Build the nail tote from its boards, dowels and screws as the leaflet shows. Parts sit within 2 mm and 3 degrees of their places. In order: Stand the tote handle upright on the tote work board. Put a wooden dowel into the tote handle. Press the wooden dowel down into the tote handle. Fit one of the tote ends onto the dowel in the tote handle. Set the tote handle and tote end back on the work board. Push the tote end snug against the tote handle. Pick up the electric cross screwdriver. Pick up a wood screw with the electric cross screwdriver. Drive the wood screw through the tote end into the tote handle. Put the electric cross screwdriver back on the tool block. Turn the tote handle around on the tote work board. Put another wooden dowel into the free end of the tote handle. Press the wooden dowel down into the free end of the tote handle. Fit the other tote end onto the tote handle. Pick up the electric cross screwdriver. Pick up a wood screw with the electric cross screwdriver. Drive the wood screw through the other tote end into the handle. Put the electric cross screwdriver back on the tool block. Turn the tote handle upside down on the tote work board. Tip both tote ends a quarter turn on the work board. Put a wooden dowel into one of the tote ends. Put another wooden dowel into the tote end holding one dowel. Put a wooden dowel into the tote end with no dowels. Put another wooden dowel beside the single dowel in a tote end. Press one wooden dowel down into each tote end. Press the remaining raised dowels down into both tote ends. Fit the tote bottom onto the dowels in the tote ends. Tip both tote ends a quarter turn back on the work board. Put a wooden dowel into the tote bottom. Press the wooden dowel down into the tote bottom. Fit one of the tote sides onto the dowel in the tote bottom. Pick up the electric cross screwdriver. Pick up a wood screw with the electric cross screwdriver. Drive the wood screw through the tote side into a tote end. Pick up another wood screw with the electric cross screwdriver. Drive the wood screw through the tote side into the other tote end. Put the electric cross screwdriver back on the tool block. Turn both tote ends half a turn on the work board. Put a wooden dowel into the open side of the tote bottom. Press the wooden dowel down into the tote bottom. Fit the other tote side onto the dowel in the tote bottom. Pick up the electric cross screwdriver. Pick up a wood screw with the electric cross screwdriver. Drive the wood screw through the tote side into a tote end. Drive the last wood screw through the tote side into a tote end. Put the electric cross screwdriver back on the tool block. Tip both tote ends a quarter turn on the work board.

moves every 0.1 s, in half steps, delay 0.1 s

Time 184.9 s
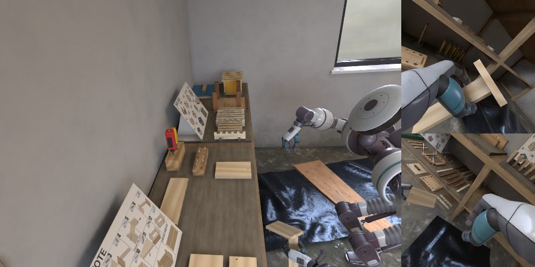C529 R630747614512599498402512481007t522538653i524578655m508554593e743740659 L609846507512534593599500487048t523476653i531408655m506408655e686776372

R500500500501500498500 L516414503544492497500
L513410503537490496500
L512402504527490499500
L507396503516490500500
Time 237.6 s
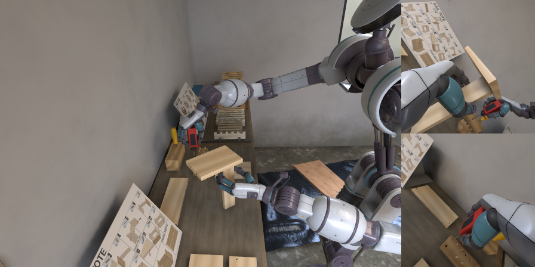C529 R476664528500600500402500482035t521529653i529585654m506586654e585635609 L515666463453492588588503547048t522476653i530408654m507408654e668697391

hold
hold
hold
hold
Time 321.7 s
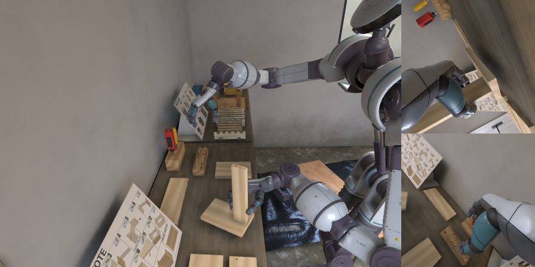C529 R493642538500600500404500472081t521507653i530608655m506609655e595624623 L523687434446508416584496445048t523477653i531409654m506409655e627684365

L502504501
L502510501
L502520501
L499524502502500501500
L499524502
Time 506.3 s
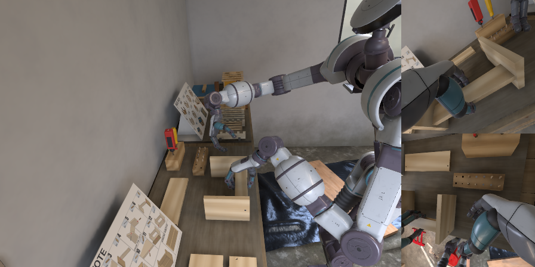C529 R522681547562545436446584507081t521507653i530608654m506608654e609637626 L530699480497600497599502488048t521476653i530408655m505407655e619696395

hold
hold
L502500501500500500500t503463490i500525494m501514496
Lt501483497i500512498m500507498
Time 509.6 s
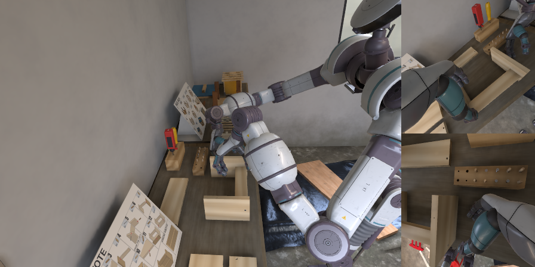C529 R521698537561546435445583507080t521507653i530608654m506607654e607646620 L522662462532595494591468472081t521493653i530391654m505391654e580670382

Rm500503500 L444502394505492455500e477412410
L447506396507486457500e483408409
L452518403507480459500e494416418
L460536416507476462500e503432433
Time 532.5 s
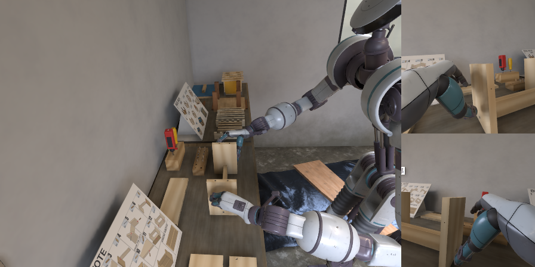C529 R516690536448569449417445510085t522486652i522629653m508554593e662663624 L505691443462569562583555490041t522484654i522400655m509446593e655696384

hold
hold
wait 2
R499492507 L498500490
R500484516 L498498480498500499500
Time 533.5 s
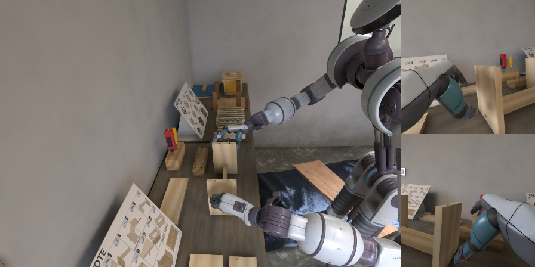C529 R516684540449570450417445508079t522490652i522625654m508554593e661657629 L506687436465573559584552486041t522484654i522400655m509446593e653694378

R475442503511490496500t500511500i500488500 L519416464470510486500
R475446503512490494500t500511500i500489500 L519412464468510485500e436446417
R474446500513490493500t499511500i499489498 L520410465467512484500e427438415
R474442500514488496500t500510499i500489493 L520410465466512485500
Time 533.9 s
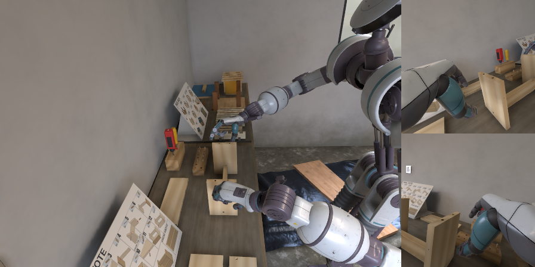C529 R511673541455576453415448498057t522504653i522608654m508554593e650642638 L510671428475586544587540471041t522484654i522400655m509446593e644685363

R476444501514488496500t500511493i501490487 L524414463467512484500
R476444501512488494500t502512485i503491484e447418521 L525420459467512484500
R474442500512488494500t503511482i503491488 L529424454467512484500
R473442501513490493500t502507487i502491494 L531430448467512484500
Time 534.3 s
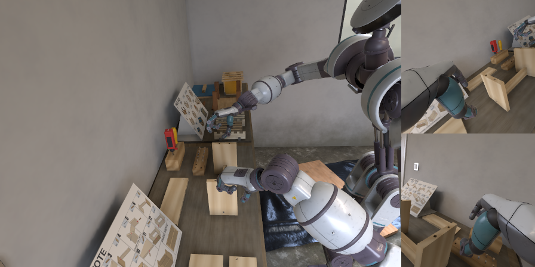C529 R506662541461581457414451487034t523520643i524594639m508554593e639627643 L515655420487596525587523457041t522484654i522400655m509446593e629670346

R476448501513490493500t500507493i501490498 L534436445468512485500
R474450500514488496500t499508498i501490500 L531442448471510485500
R476470498514488496500t500509499i501494499 L525456459479508488500
R473494499514488496500i501495500 L517470473486506492500
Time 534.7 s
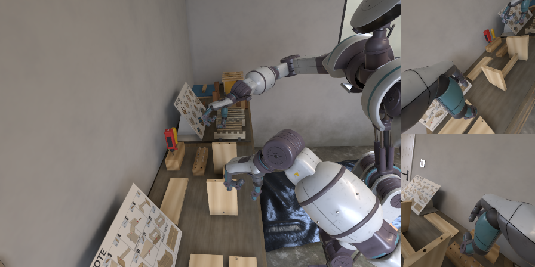C529 R501652542466586462414456476019t524529633i526582636m508554593e630615644 L522642409497600505585505448041t522484654i522400655m509446593e621650332

R474526500513488493500t500506500 L507486488492504494500
R474546500515488494500t500501500i500499500 L503494497497502497500e491494498
R473558499515488494500t501502498i501493497m500500498
R473562499515488494500t500498500i500499500m501500500
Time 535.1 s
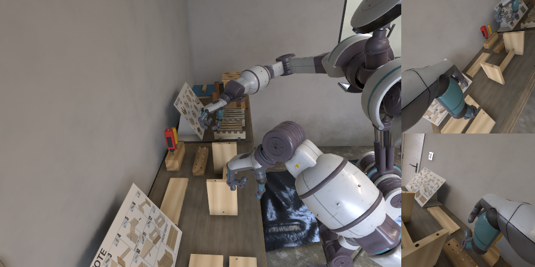C529 R497658542473591469414463465011t524535633i526579635m508554593e622612642 L524639406500600500584500446041t522484654i522400655m509446593e618644329

R474558500515490494500t500502500m500500501e461502481
R476562498515490494500t500502500i500499500m500500501e461502481
R476562498515488494500t501511497i502491496m500500497
R474564500515488494500t500501500i500501500m499500500
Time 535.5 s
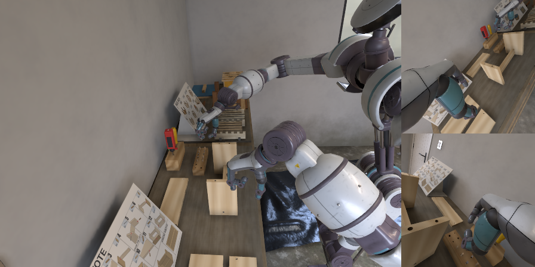C529 R492670542479595476416470455008t524537633i527576635m509554593e614613639 L524639406500600500584500446041t522484654i522400655m509446593e618644329

R473562499514488496500t499500501m500500501
R474562500514488496500t499497502m500500502
R476562498514490496500
R478560498514490496500
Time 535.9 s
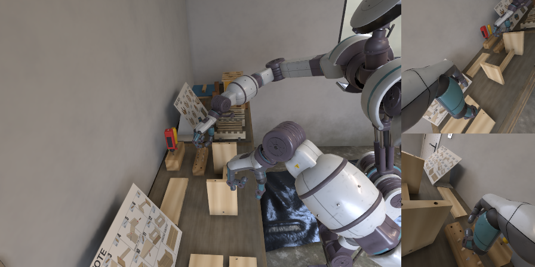C529 R487683542485597484419478445007t524538633i527577635m509554593e606616634 L524639406500600500584500446041t522484654i522400655m509446593e618644329

R484562497511492496500
R490556500508496499500e478512482
R494544501e489510488
R499528502503500500500 L500500500
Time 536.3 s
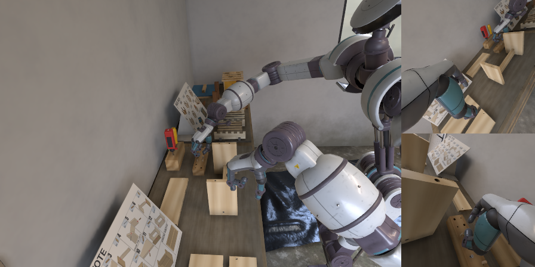C529 R484695542487599490422484440007t524538633i527578635m509554593e600619629 L524640406500600500584500446041t522484654i522400655m509446593e618644329

R500514500
hold
hold
hold
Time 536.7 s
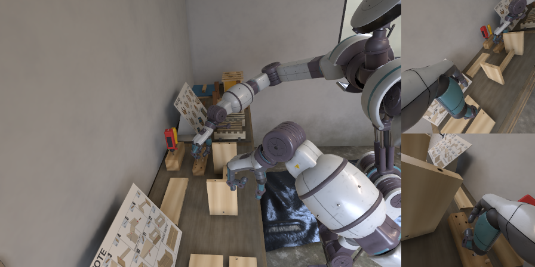C529 R484698542488599491422484440007t524538633i527578635m509554593e599620628 L524639406500600500584500446041t522484654i522400655m509446593e619644329

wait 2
R502506501
R503512503
R502520504
R500522503
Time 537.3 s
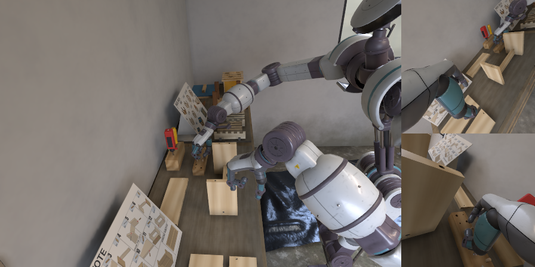C529 R484699542488599491422484440007t524538633i527578635m509554593e600620628 L524640406500600500584500446041t522484654i522400655m509446593e619644329

R502522501
R501518498
R500514500
R500510500
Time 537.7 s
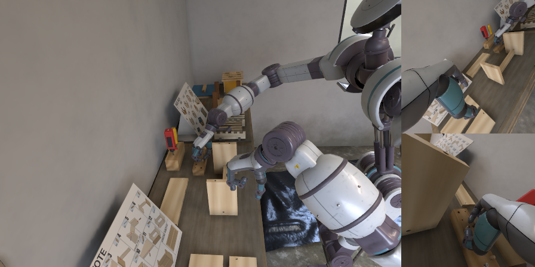C529 R484703543488599491422485440007t524538633i527578635m509554593e600622628 L524639406500600500584500446041t522484654i522400655m509446593e619644329

R500506500
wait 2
R500502500
R500504500
hold
R500504500
hold
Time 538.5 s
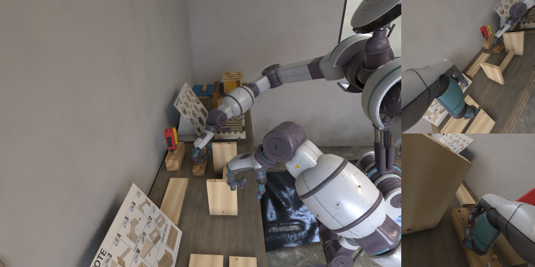C529 R484704543488599491421485440007t524539633i527578635m509554593e600623627 L524639406500600500584500446041t522484654i522400655m509446593e619644329

hold
R498504499t500504500i500497500
Rt500505500i500496500
Ri500496500
Rt500503501i500496501
Rt500502501i500496500
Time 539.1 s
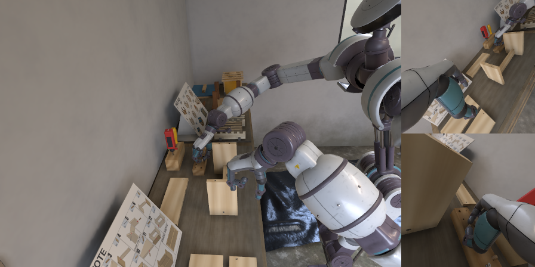C529 R484705543488599491421485440000t524543632i527574635m509554593e599623627 L524640406500600500584500446041t522484654i522400655m509446593e619644329

Rt500502501i500495500
Rt500503501i501495500
Rt500499500i500499500
R500504500t500501499i500499499m500500498
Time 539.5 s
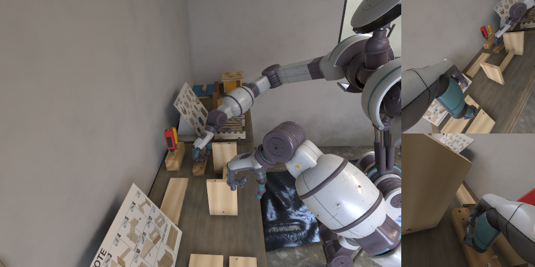C529 R484704543488599491422485440000t524545633i527570636m509554593e599623627 L524639406500600500584500446041t522484654i522400655m509446593e619644329

Rt501502498i501498497m500499496
Ri501498498
Rt501503499i501497499m500500496
Rm500500496
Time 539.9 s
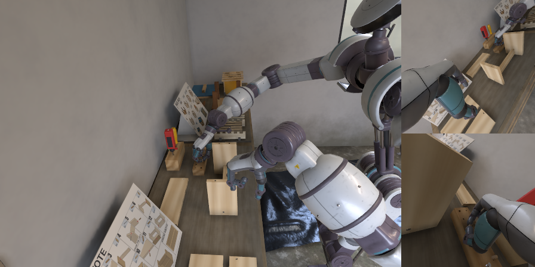C529 R484705543488599491422485440000t524545632i528570635m509553589e599623627 L524640406500600500584500446041t522484654i522400655m509446593e619644329

Rm500500496
Ri500497499m500500496
R500500500
R500498500m500500497
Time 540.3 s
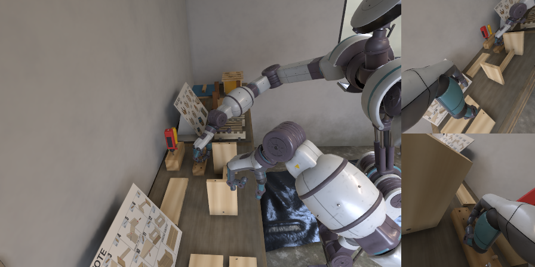C529 R484705543488599491422485440000t524545632i528569635m509554584e599623627 L524639406500600500584500446041t522484654i522400655m509446593e619644329

R500494500
R499488502m500501498
R499480502
R500474500
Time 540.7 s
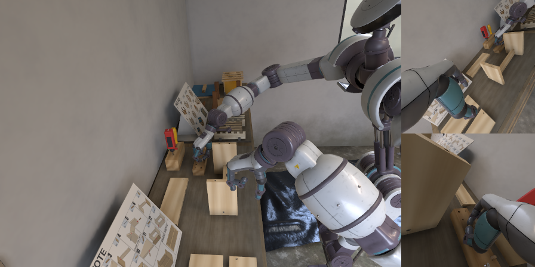C529 R484703543488599491421484440000t524545632i527569635m509554582e600623627 L524639406500600500584500446041t522484654i522400655m509446593e619644329

R501468498
R500454497500498500500
R499440494
R500422487500496500500
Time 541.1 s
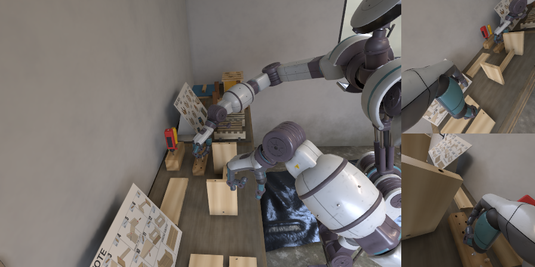C529 R484696542487599491422484440000t524545632i527569635m509555581e600620629 L524639406500600500584500446041t522484654i522400655m509446593e619644329

R503412480498494499500e494462508
R503398474500492500500e489456507
R505394468500490500500e486456504
R505394465500490500500e484460500
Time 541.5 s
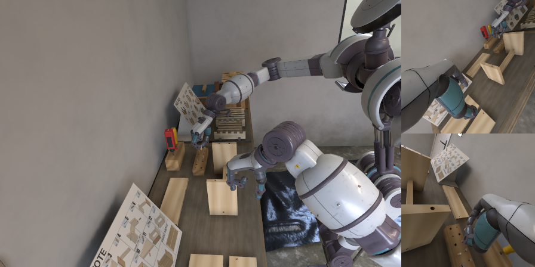C529 R485677538487599490425484436000t524545633i527569635m509555581e599613630 L524639406500600500584500446041t522484654i522400655m509446593e619644329

R503394464498490499500e481460498
R505404455500490497500
R508426445500490497500
R512450425500490500500
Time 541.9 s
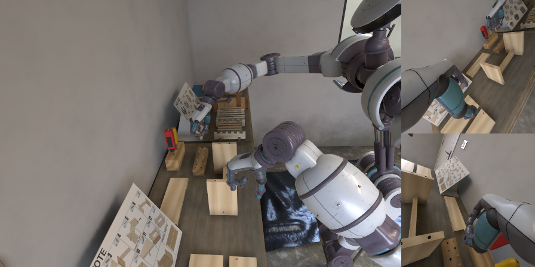C529 R486658530489599489429484431000t524545633i527569635m509555581e596606630 L524640406500600500584500446041t522484654i522400655m509446593e619644329

R513474410500492500500
R516494394500492500500e449502459
R515500389500490500500e445504453
R516502387500490500500e446506449
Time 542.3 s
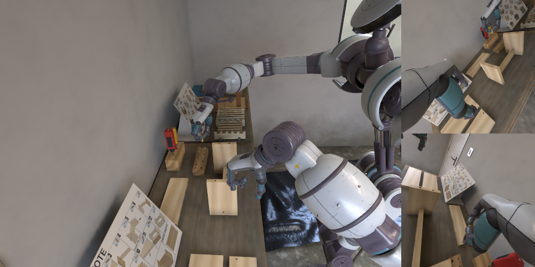C529 R489653512489599488433484427000t524545633i527569635m509555581e587605624 L524640406500600500584500446041t522484654i522400655m509446593e618644329

R518506389500490500500e447512445
R518504389500490500500e447510442
R518506389500490500500e446512439
R516504387499492502500e447512435
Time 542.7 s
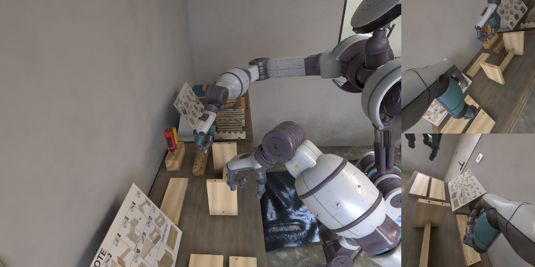C529 R492653489490599488439485423000t524545633i527569635m509555581e576606613 L524640406500600500584500446041t522484654i522400655m509446593e618644329

R517502390497492500500e450510431
R516504394499490502500
R515510404500492500500
R513522426500494500500
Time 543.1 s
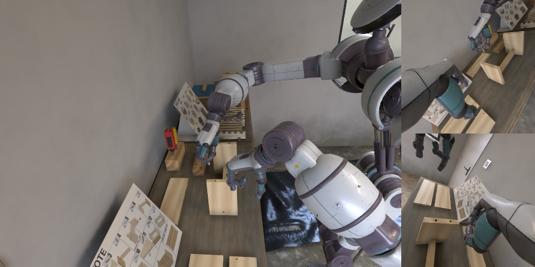C529 R495654467491599487444484419000t524545632i527569635m509555581e566608600 L524639406500600500584500446041t522484654i522400655m509446593e618644329

R509528451500496500500
R503528477
R501522493
hold
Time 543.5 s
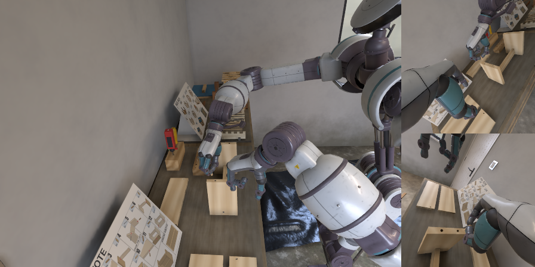C529 R496659458492599487445485418000t524545633i527569635m509555581e562612591 L524640406500600500584500446041t522484654i522400655m509446593e619644329

R502504501
hold
hold
hold
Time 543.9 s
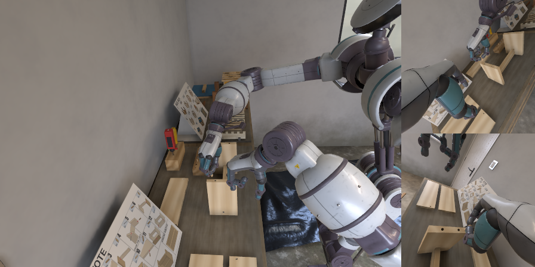C529 R496660458491599487445484418000t524545633i527569635m509555581e562613591 L524639406500600500584500446041t522484654i522400655m509446593e619644329

R504504495
R510506490
R517510488
R518512487e500504497
R513512490
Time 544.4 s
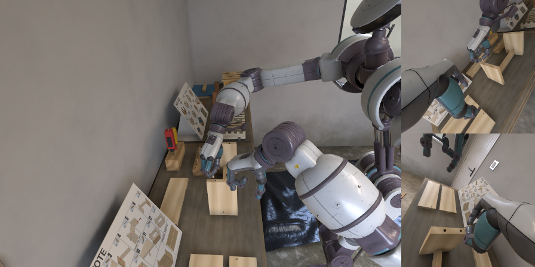C529 R498661457491599487445484418000t524545632i527569635m509555581e562614591 L524640406500600500584500446041t522484654i522400655m509446593e619644329

R507510495
hold
hold
hold
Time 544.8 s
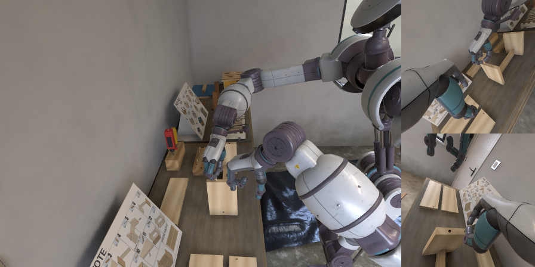C529 R500664455491599487445485418000t524545633i527569635m509555581e562615590 L524640406500600500584500446041t522484654i522400655m509446593e619644329

hold
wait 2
R498502499
R498504499
R500506500
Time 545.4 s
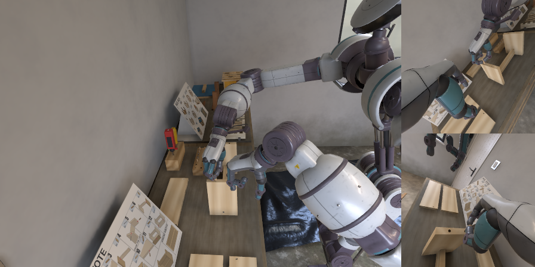C529 R500664455491599487445484418000t524545632i527569635m509555581e562615590 L524639406500600500584500446041t522484654i522400655m509446593e619644329

R500506500
R500506500
R500506500
R500506500
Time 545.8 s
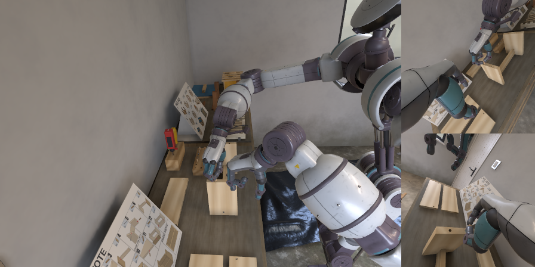C529 R500665455491599487445484418000t524545632i527569635m509555581e562615590 L524639406500600500584500446041t522484654i522400655m509446593e619644329

R500500500
hold
hold
hold
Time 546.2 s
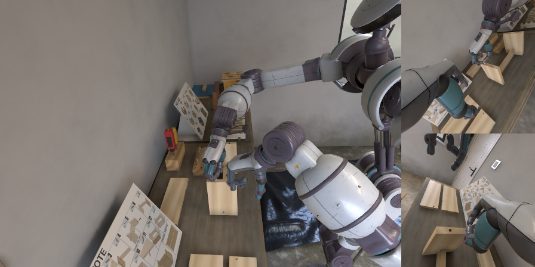C529 R500665455491599487445484418000t524545632i527569635m509555581e562615590 L524640406500600500584500446041t522484654i522400655m509446593e619644329

hold
hold
R497500500
R497498503t501502500i500499500
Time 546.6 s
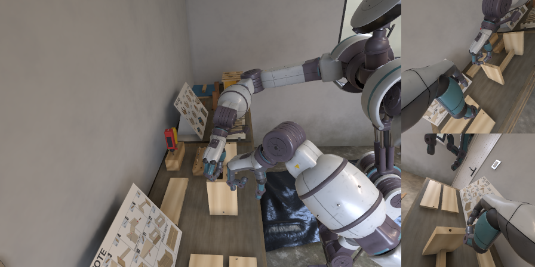C529 R500665455491599487445484418000t524545632i527569635m509555581e562615590 L524639406500600500584500446041t522484654i522400655m509446593e619644329

R497498503t501501500m500500502
hold
Rm500500503
hold
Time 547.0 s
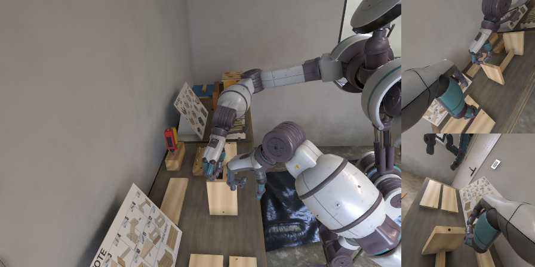C529 R500664456491599487445484418000t525545633i527569636m509555583e562615590 L524639406500600500584500446041t522484654i522400655m509446593e619644329

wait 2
R499502502
hold
R500504500
R500504500
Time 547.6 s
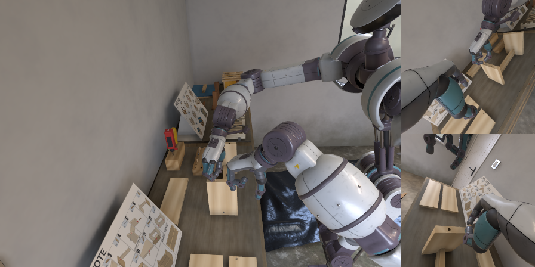C529 R499665456491599487445484418000t525545633i527569636m509555585e562615590 L524639406500600500584500446041t522484654i522400655m509446593e619644329

R500504500
R500504500
R500506500
R500506500
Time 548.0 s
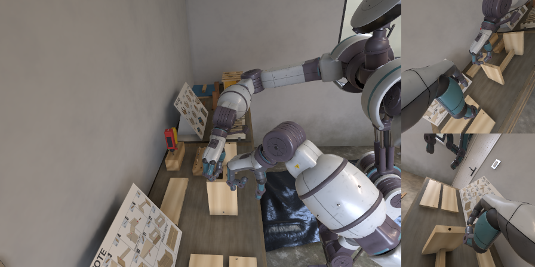C529 R500665456491599487445484418000t525545633i527569636m509555585e562616590 L524639406500600500584500446041t522484654i522400655m509446593e619644329

R500500500
hold
hold
hold
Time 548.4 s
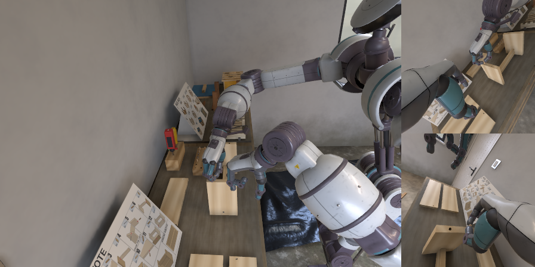C529 R500665456491599487445484418000t525545633i527569636m509555585e562616590 L524640406500600500584500446041t522484654i522400655m509446593e619644329

hold
hold
hold
hold
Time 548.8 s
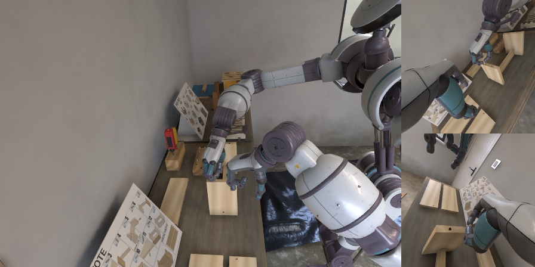C529 R500665456491599487445484418000t525545633i527569636m509555585e562616590 L524639406500600500584500446041t522484654i522400655m509446593e619644329

Rt500501500i500499500
Rt500499500i500501500
hold
Rt500499500i500501500
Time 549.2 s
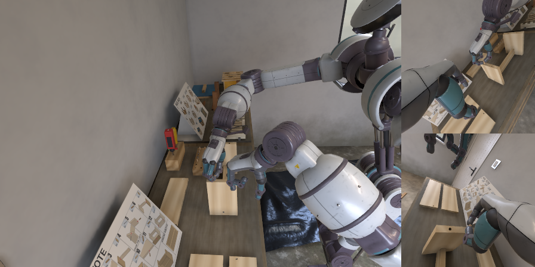C529 R500665456491599487445484418000t525544633i527570636m509555585e562616590 L524639406500600500584500446041t522484654i522400655m509446593e619644329

Rt500498500i500502500
Rt500496500i499504500
Rt500494500i499507500m500500503
Rm500499505
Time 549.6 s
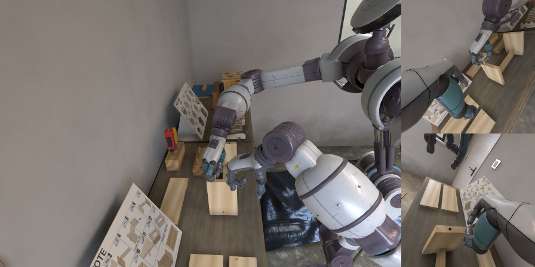C529 R500665456491599487445484418002t524541633i527573636m509555585e562616590 L524639406500600500584500446041t522484654i522400655m509446593e619644329

Rt500498500i500504499m500500506
Rm500500505
hold
R500498500m500500502
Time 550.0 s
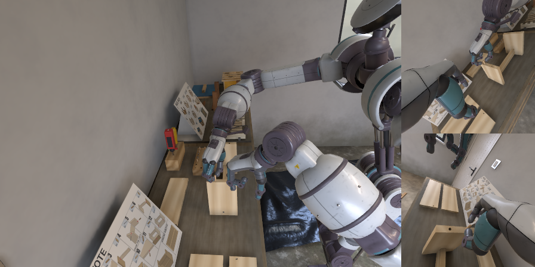C529 R500665456491599487445484418008t524538633i526578635m509554591e562616590 L524639406500600500584500446041t522484654i522400655m509446593e619644329

R500490500
R500478500
R500464500
R500456500
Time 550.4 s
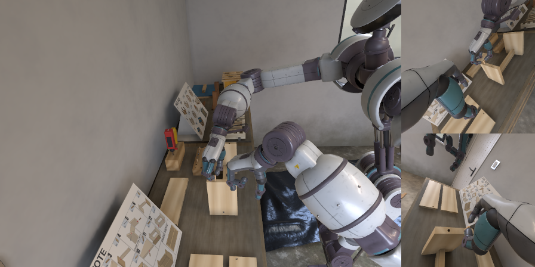C529 R500662456491599487445484418008t524538633i527578635m509554593e562615590 L524639406500600500584500446041t522484654i522400655m509446593e619644329

R500460500
R500472500
R500486500
hold
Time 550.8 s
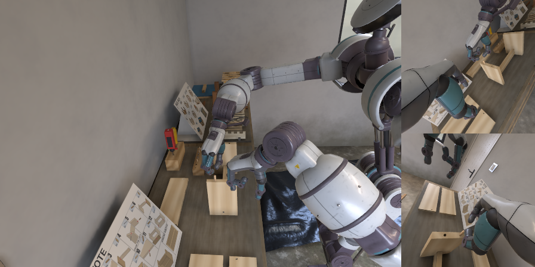C529 R500655456491599487445484418008t524538633i527578635m509554593e561611591 L524640406500600500584500446041t522484654i522400655m509446593e619644329

hold
R500500503
R499500514500506497500
R496498533501514496500
R493496563503526493500e518486535
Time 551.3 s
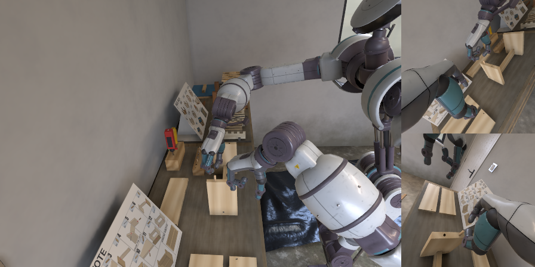C529 R499655457492599487444485418008t524538633i527578635m509554593e562611591 L524640406500600500584500446041t522484654i522400655m509446593e619644329

R489492586506536489500
R488490604507542488500
R489492609508546486500
R487490612507546488500e533478552
